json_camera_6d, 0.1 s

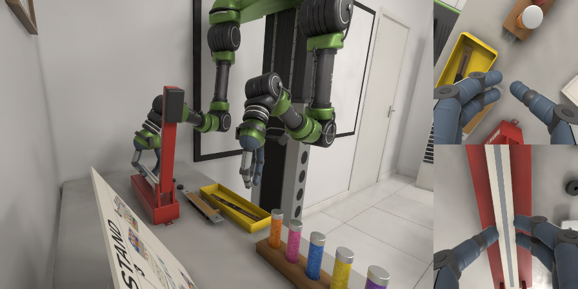R -236 97 743, -2 97 23, 84 -11 54, 15, tips 0 -16 144, 12 16 146, -12 16 146. L 84 90 533, -2 97 23, -45 20 -87, 9, tips 0 13 145, 12 -12 146, -12 -13 146. Base. Camera 1176, 2 -97 -23
{"right": {"position": [-0.236, 0.097, 0.743], "rotation": [-0.547, -0.204, 0.812, 0.837, -0.112, 0.535], "gripper": 0.015, "thumb": [0.000, -0.016, 0.144], "index": [0.012, 0.016, 0.146], "middle": [-0.012, 0.016, 0.146]}, "left": {"position": [0.084, 0.090, 0.533], "rotation": [0.891, 0.123, -0.437, -0.453, 0.196, -0.870], "gripper": 0.009, "thumb": [0.000, 0.013, 0.145], "index": [0.012, -0.012, 0.146], "middle": [-0.012, -0.013, 0.146]}, "base": [0.000, 0.000, 0.000]}

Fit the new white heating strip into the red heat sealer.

{"right": {"position": [-0.238, 0.102, 0.744], "rotation": [-0.547, -0.204, 0.812, 0.837, -0.112, 0.535], "gripper": 0.000, "thumb": [0.000, -0.002, 0.139], "index": [0.012, 0.006, 0.142], "middle": [-0.012, 0.005, 0.142]}, "left": {"position": [0.084, 0.090, 0.533], "rotation": [0.891, 0.123, -0.437, -0.453, 0.196, -0.870], "gripper": 0.009, "thumb": [0.000, 0.014, 0.145], "index": [0.012, -0.013, 0.146], "middle": [-0.012, -0.013, 0.146]}, "base": [0.000, 0.000, 0.000]}
